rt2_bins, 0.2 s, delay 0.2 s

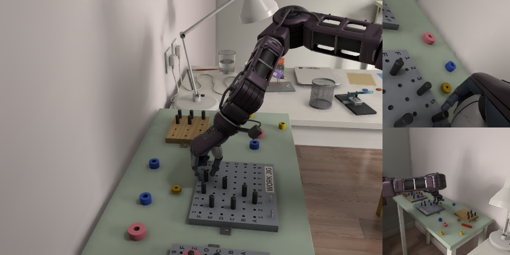R 521 -36 37, 0 0 -100, 91 42 0, 8, tips 12 24 104, 13 55 105, 6 36 61, -9 34 54, -18 33 49. Base. Camera 403 672 538, 18 -87 -47, -98 -19 -3

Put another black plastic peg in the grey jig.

0 130 123 143 128 128 128 219 128 127 129 128 129 128 128 128 128 128 128 128 128 128 128 128 128 128
